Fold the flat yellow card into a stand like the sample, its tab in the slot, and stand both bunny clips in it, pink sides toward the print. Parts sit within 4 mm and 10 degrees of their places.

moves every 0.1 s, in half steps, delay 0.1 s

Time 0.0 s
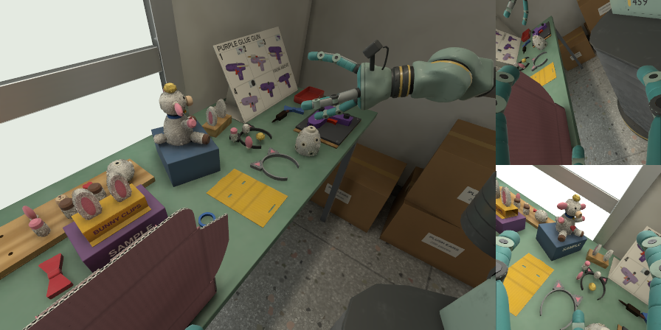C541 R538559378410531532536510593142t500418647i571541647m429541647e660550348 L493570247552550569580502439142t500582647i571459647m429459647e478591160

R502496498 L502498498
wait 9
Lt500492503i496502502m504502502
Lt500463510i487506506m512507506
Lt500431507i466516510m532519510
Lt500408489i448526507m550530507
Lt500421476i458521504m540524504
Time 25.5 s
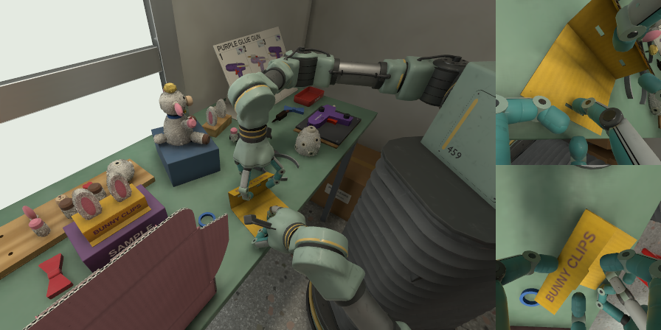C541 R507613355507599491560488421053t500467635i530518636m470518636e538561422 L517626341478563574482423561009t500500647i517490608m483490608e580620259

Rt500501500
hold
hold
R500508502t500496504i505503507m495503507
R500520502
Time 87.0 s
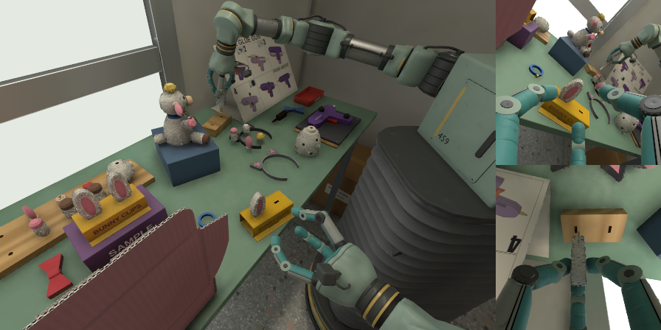C541 R476592453479597516418491444013t500486646i513508646m488507646e556548458 L523596313441514580517406529056t500536647i531482647m469482646e610633253

R528454443510444485500
R526462447510440483500
R527468449510440483500
R526472447510438483500
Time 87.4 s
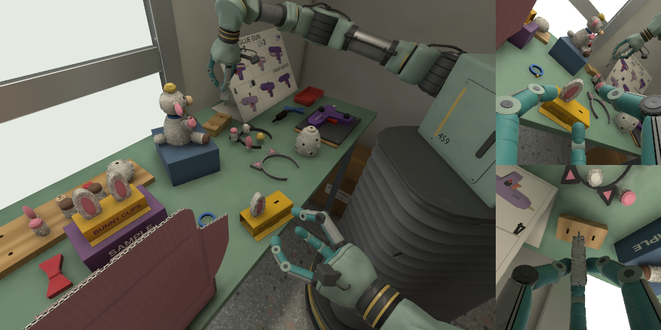C541 R479583445482597516434500425013t500486646i513508646m488507646e556540456 L523596313441514580517406529056t500536647i531482647m469482646e610633253

R526476447508438483500
R526478447508438483500
R527480449506440483500
R526482447506440483500
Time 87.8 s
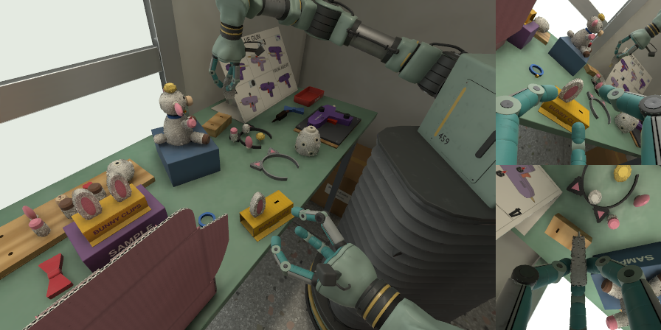C541 R484579435486598515469510406013t500486646i513508646m488507646e556535453 L523596313441514580517406529056t500536647i531482647m469482646e610633253

R526484447506440483500
R526486447504438483500
R526486447504438485500m504499499
R527488449504438485500
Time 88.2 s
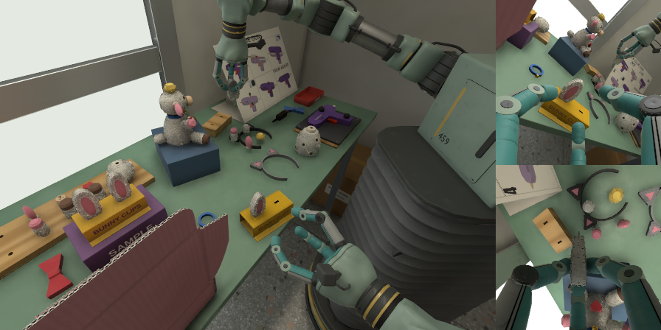C541 R488576426490598515504515401013t500486646i513508646m488507646e556531449 L523596313441514580517406529056t500536646i531482647m469482646e610633253

R527488449504438483500
R527490449502438484500
R527492449502438484500
R527492449500438484500
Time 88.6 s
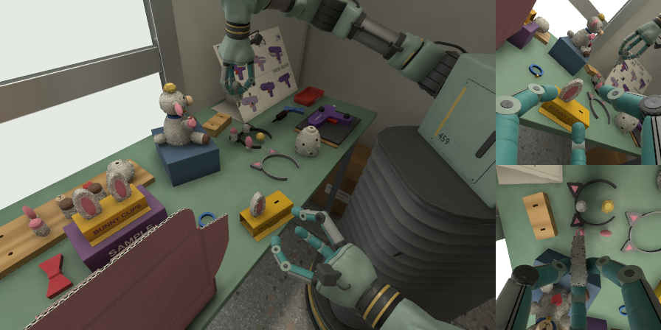C541 R492575417494599514540515410013t500486646i514508646m488507647e555528445 L523596313441514580517406529056t500536646i531482647m469482646e610633253

R527494449500438486500
R527494449500438484500
R526496447500438484500
R527496449500438484500
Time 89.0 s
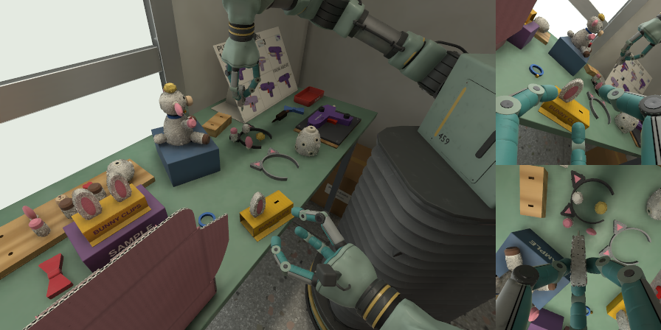C541 R496574409498599513571511430013t500486646i514508646m488507647e554525441 L523596313441514580517406529056t500536646i531482647m469482646e610633253

R527498449498438486500
R527498449498438486500
R527500449496438484500
R527502449496438484500
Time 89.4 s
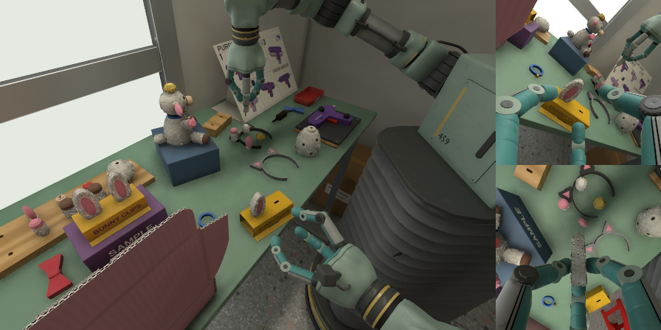C541 R500574400502599513591504460013t500486646i514508646m488507647e553523436 L523596313441514580517406529056t500536646i531482647m469482646e610633253

R525504449496438484500
R527504449496438484500
R525506449494438485500
R527506449492438485500
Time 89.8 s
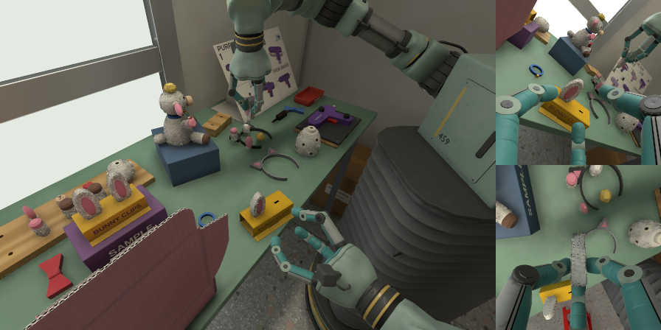C541 R504575391506599513600494495013t500486646i514508646m488507647e552522431 L523596313441514580517406529056t500536646i531482647m469482646e610633253

R527508449492438487500
R527510449492438487500e488512465
R527510449492438487500
R527512449492438485500
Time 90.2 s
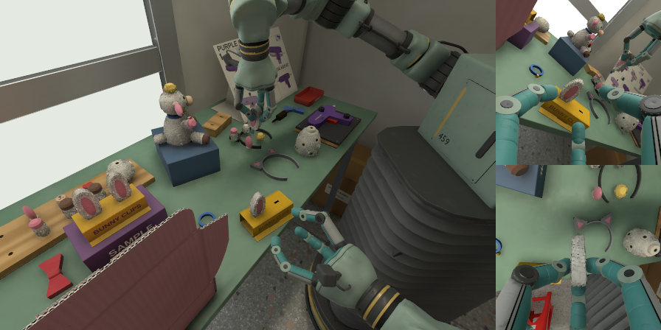C541 R508576382510599512594487530013t500486646i514508646m488507647e551522426 L523596313441514580517406529056t500536646i531482647m469482646e610633253

R525512451490440485500
R527512451490440485500
R525514451488440485500
R527516449488438485500
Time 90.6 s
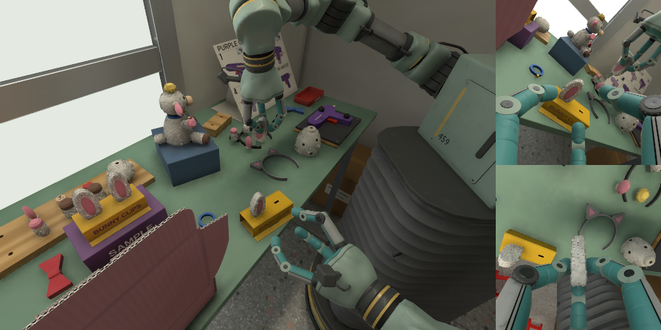C541 R512579373514598512576481562013t500486646i514508646m488507647e550524420 L523596313441514580517406529056t500536646i531482647m469482646e610633253

R525518449489438487500
R527520449489438487500
R527524451487440487500t500505498m503497498
R527526451486440485500
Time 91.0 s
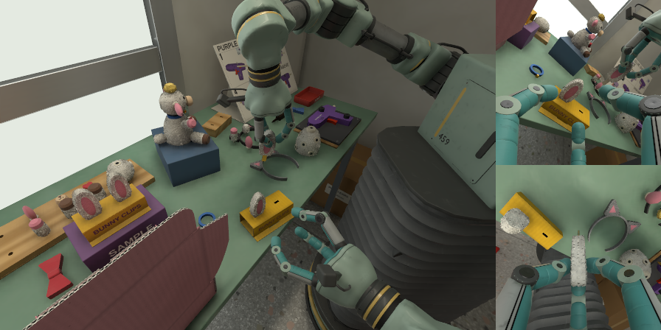C541 R516582364518598512548481586013t500486646i514508646m488507647e549525414 L523596313441514580517406529056t500536647i531482647m469482646e610633253

R527530451486440485500
R525536451486440485500
R523558455487446487500
R520574464489454489500
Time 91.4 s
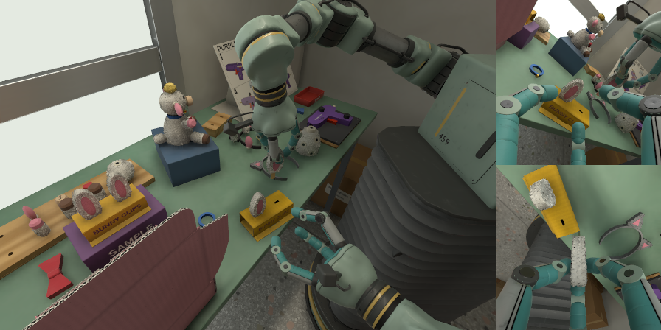C541 R520587356522597512514485598013t500486646i513508646m488506646e547528407 L523596313441514580517406529056t500536646i531482647m469482646e610633253

R515564476491470495500
hold
hold
hold
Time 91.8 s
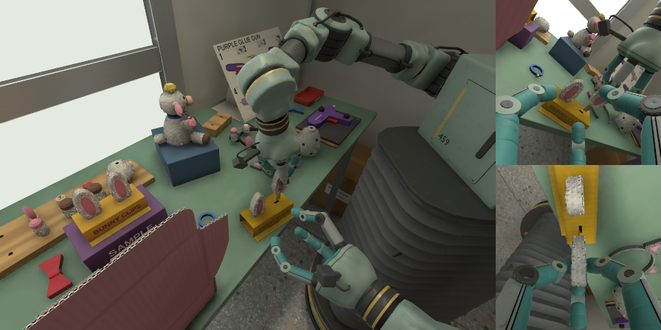C541 R522597351524596512493490599013t500486646i513508646m488506646e545535404 L523596313441514580517406529056t500536647i531482647m469482646e610633253

R502498502500500500500
hold
Ri495495497m504499498
hold
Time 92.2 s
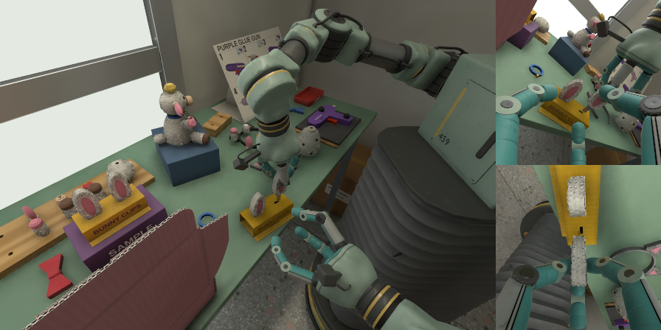C541 R522598350524596511492490599013t500486646i513508646m488506646e545535404 L523596313441514580517406529056t500536646i531482647m469482646e610633253

hold
hold
R503496506
hold
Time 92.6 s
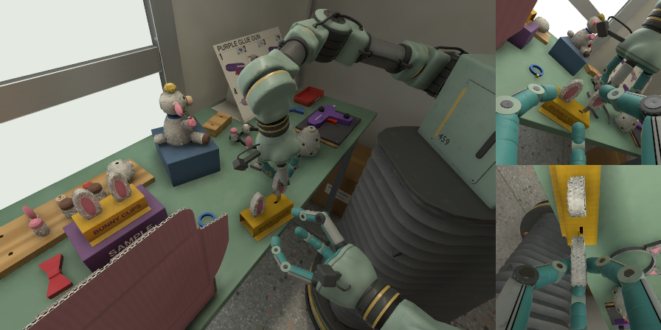C541 R522598350524596511492490599013t500486646i514508646m488507646e545535404 L523596313441514580517406529056t500536646i531482647m469482646e610633253

hold
hold
hold
R504502504501500506500
R506504503501500512500
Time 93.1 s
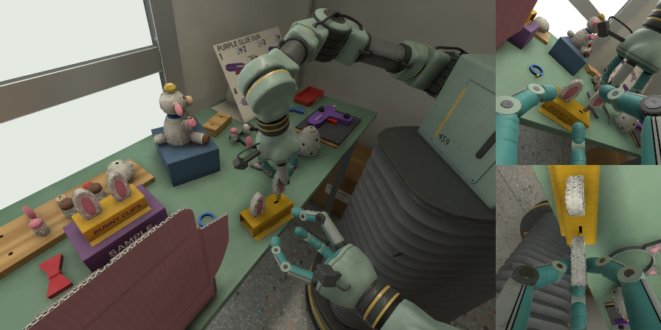C541 R522598351524596511493490599013t500486646i514508646m488507646e545535404 L523596313441514580517406529056t500536646i531482647m469482646e610633253

R506508503501500512500
R504508502501500508500
R502508502
R502508502
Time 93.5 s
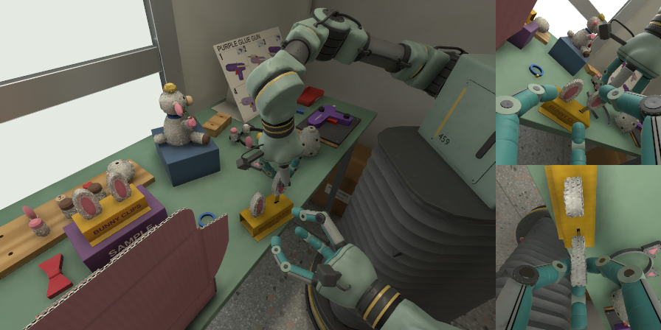C541 R522599351519598512493489599013t500486646i514508646m488507646e545535406 L523596313441514580517406529056t500536646i531482647m469482646e610633253

R504510502
R504512502
R502518502
R502520502
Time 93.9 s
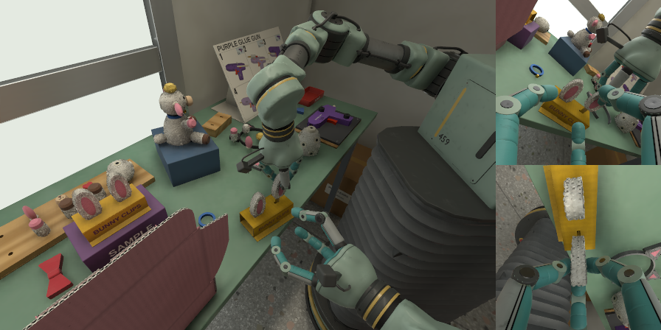C541 R523601351518598512493489599013t500486646i514508646m488507646e545536406 L523596313441514580517406529056t500536646i531482647m469482646e610633253

R502524502
R504524502
R504520502
R504514502
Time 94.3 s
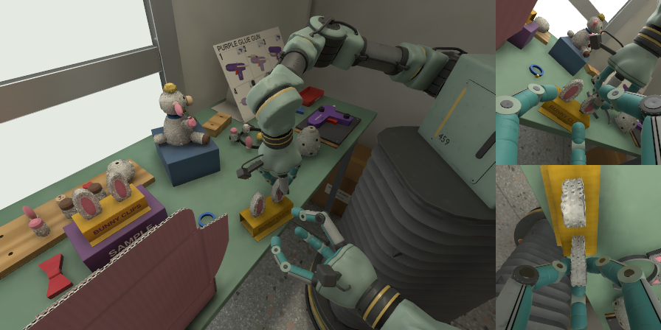C541 R523606351518597512493489599013t500486646i514508646m488507646e544539406 L523596313441514580517406529056t500536647i531482647m469482646e610633253

R502508502
hold
Ri495496498m502498499
hold
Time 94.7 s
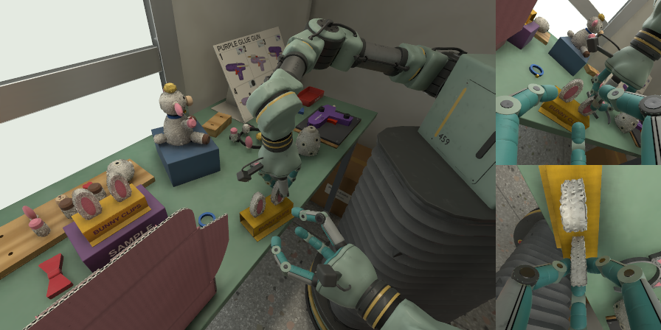C541 R523607351518598512493489599013t500486646i514508646m488507646e544540406 L523596313441514580517406529056t500536647i531482647m469482646e610633253

hold
Rt500502499i498498499m501499500
Rt500499500i500500499m501500500
Rt500498500i501501500m499501500
Rt500497500i503501500m498502500
Rt500496500i504502500m496502500
Rt500492500i507504500m493504500
Rt500492500m492504500
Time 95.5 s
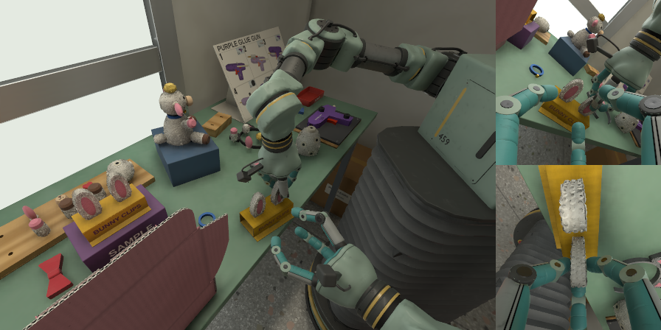C541 R523608351518598512493489599019t500483646i516509646m486508646e544541406 L523596313441514580517406529056t500536646i531482647m469482646e610633253

hold
Rt500497500
hold
R502488502t500499500i501501500m499501500
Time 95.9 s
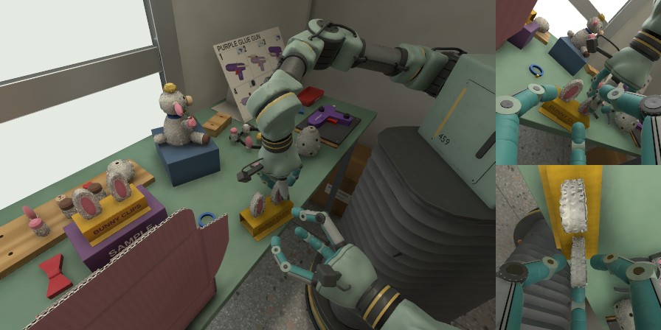C541 R523608351518598512493489599034t500475646i521513646m479512646e544541406 L523596313441514580517406529056t500536646i531482647m469482646e610633253

R502472502t500499500m499501500
R502450500498502502500i501500500
R500430498496508502500
R493432495495518507500e506472503
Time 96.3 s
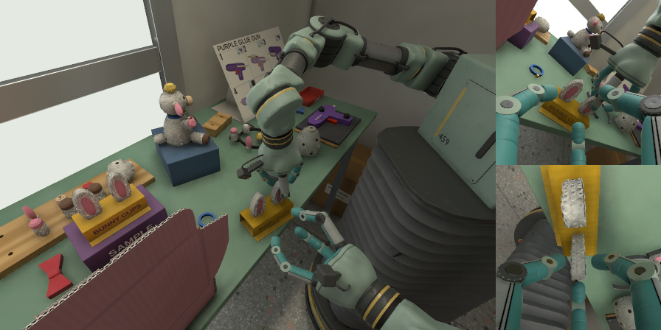C541 R523604351518598512493489599036t500474646i522513646m478513646e544538406 L523596313441514580517406529056t500536647i531482647m469482646e610633253

R485452492493530509500e503490506
R479476488491538513500e497508510
R476490487491544513500
R476496487490546515500
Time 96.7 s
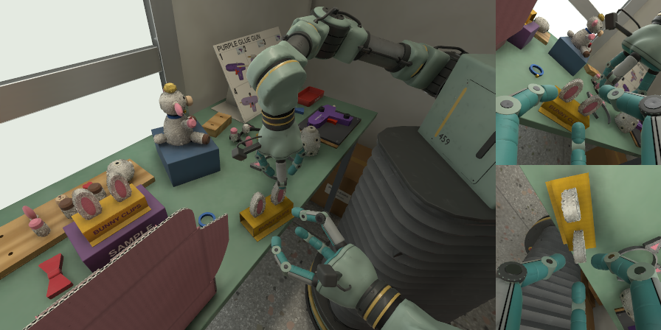C541 R520596349515599506508493599036t500474646i523513646m477513646e545535407 L523596313441514580517406529056t500536647i531482647m469482646e610633253

R478496484490548515500
R478498484490546515500
R478496484490546515500
R478496484490546515500
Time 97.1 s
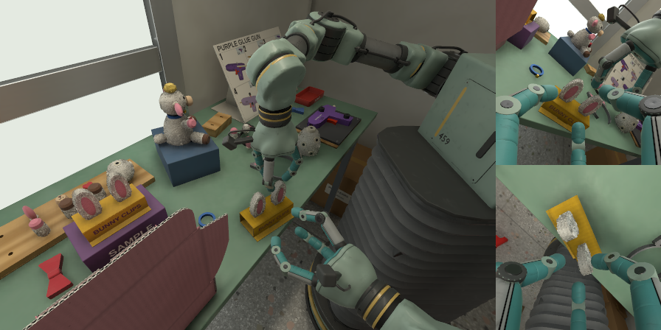C541 R516595346507600498534500594037t500474646i523513646m477513646e545537410 L523596313441514580517406529056t500536646i531482647m469482646e610633254

R476496485488546515500
R476498485488546515500
R478498484490546515500
R478496484490548515500
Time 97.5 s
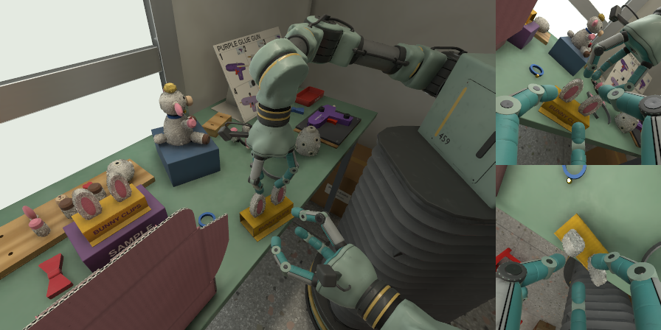C541 R511595343497600491557509581037t500474646i523513646m477513646e544540412 L523596313441514580517406529056t500536647i531482647m469482646e610633254

R478496482490548515500
R482496486491538511500
R491498491493524509500
R498498498496510504500
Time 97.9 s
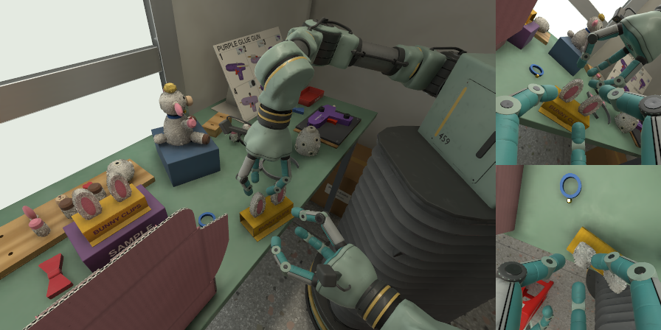C541 R507595340486598488575518563037t500474646i523513646m477513646e544541411 L523596313441514580517406529056t500536647i531482647m469482646e610633254

hold
hold
hold
R502520500
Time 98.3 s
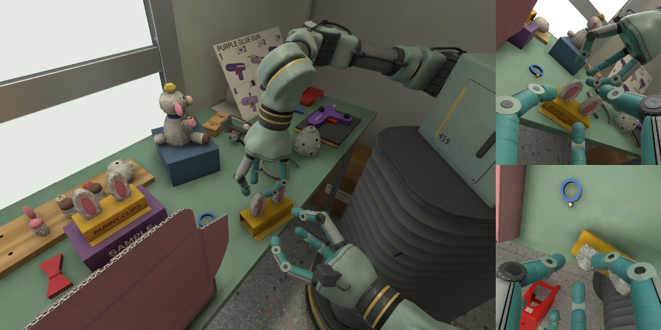C541 R506595339484598487578521559037t500474646i523513646m477513646e544542412 L523596313441514580517406529056t500536647i531482647m469482646e610633254

R504542500
R504560500
R504562502
R504554502
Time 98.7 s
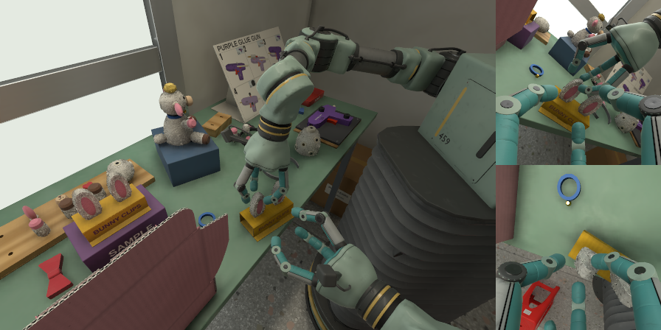C541 R506602339484598487578521559037t500474646i523513646m477513646e543545412 L523596313441514580517406529056t500536647i531482647m469482646e610633254

R502540502
R502522502
hold
hold
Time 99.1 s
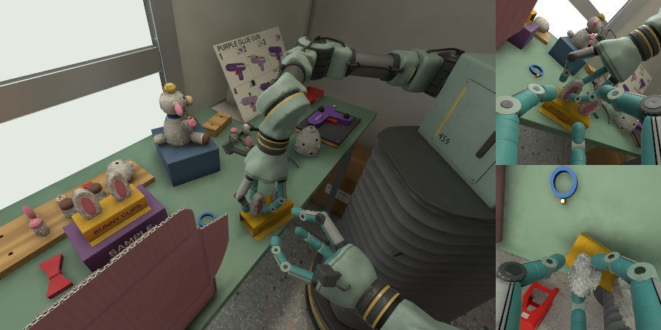C541 R507609339484598487578521559037t500474646i523513646m477513646e542550412 L523596313441514580517406529056t500536646i531482647m469482646e610633254

Rt500504500i497498500m503498500
Rt500505500i496498500m504498500
Ri496498500m504498500
Rt500505500i496498500m504498500
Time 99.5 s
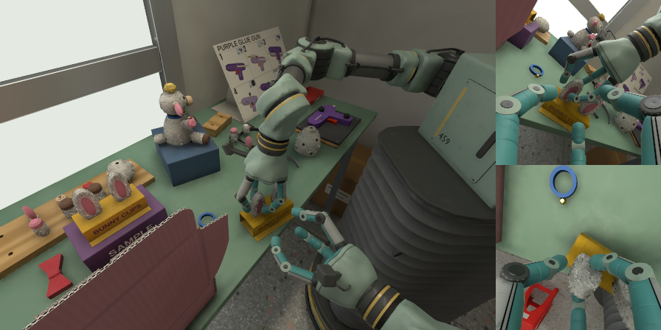C541 R507609339484598487578521559030t500477646i520512647m480512646e542551412 L523596313441514580517406529056t500536646i531482647m469482646e610633254

Rt500505500i496498500m504498500
Rt500505500i496498500m504498500
Rt500505500i496497500m504497500
Rt500505500i496497500m504497500
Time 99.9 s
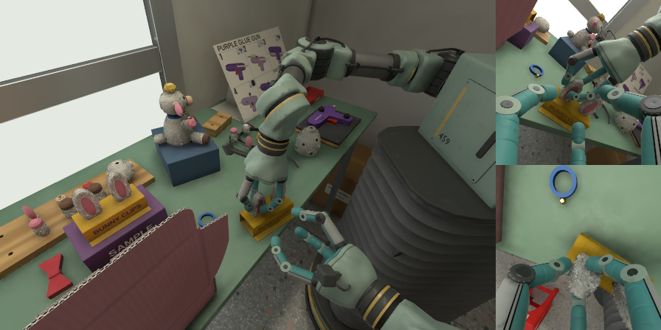C541 R507609339484598487578521559020t500483646i516509647m484510646e542551412 L523596313441514580517406529056t500536646i531482647m469482646e610633254

Rt500505500i496497500m504497500
Rt500501500i495497500m504498500
Rt500502498i496498498m503498498
Rt500505497i494497496m506497496
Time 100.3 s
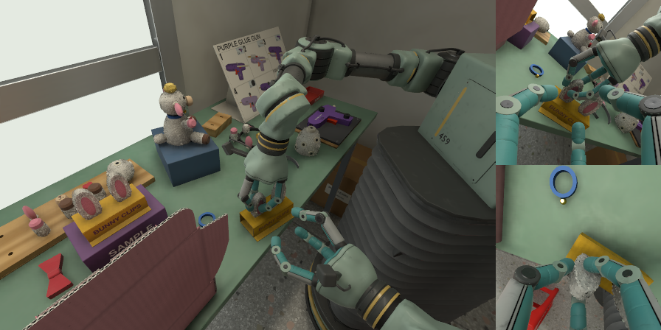C541 R507609339484598487578521559014t500486647i514507648m486508647e542551412 L523596313441514580517406529056t500536646i531482647m469482646e610633254

hold
Rm505498497
Rt500504499
Rm505497498
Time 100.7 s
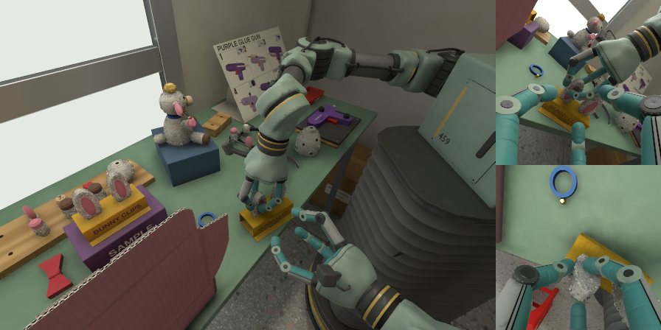C541 R507609339484598487578521559013t500487646i513507646m487508646e542551412 L523596313441514580517406529056t500536646i531482647m469482646e610633254

hold
hold
hold
R502494502
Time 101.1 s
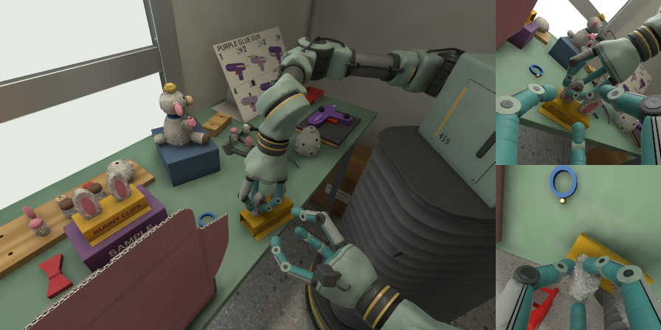C541 R507609339484598487578521559013t500487647i513508646m487508646e542551412 L523596313441514580517406529056t500536647i531482647m469482646e610633254

R502494500
R504496498
R504500498
R504502500
R502502500
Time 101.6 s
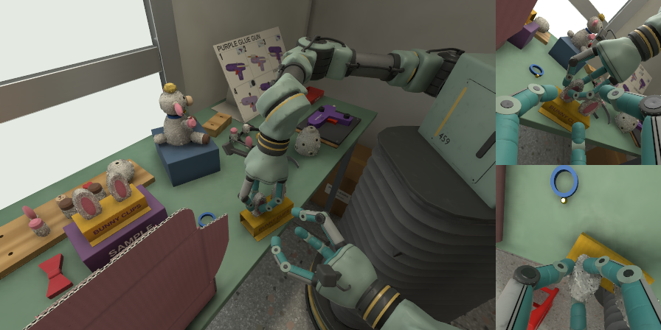C541 R507609338484598487578521559013t500487647i513508646m487508646e542550412 L523596313441514580517406529056t500536646i531482647m469482646e610633254

hold
R502500502
hold
hold
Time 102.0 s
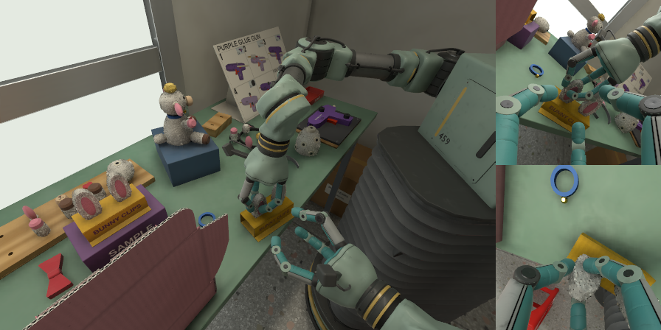C541 R507609338484598487578521559013t500487647i513507646m487508646e542551411 L523596313441514580517406529056t500536646i531482647m469482646e610633254

Rt500502499i498498499m503499499
Rt500500501i499500500m500500501
Rt500498500i501501500m499501500
Rt500497500i502502500m497501500
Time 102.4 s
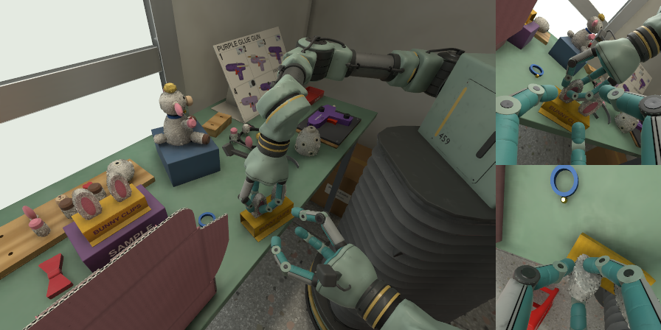C541 R507609338484598487578521559013t500487647i514507646m487508646e542551411 L523596313441514580517406529056t500536646i531482647m469482646e610633254

Rt500496499i503502499m496502499
Rt500491500i507504500m493504500
Rt500490500i508504500m493504500
hold
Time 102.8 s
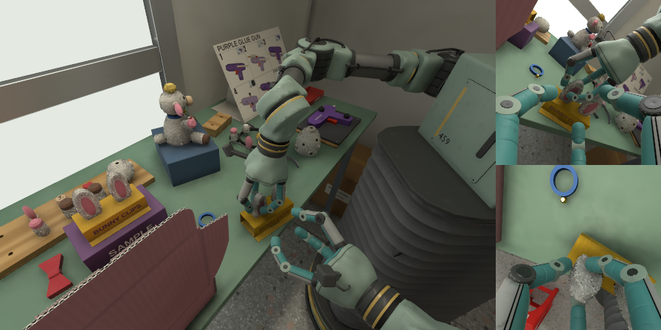C541 R507610338484598487578521559022t500482647i517510646m483510646e542551411 L523596313441514580517406529056t500536646i531482647m469482646e610633254

R502496502m497502500
hold
R502492502
R502486502
